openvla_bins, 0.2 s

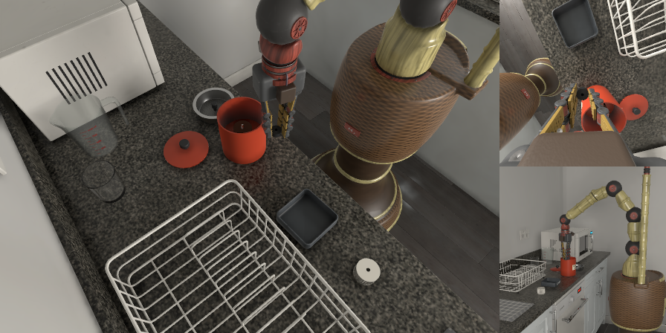R 60 -90 754, 4 53 85, -94 31 -15, 24. Base. Camera 1666, -4 -54 -84

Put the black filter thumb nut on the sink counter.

141 150 143 132 170 193 28 128 128 128
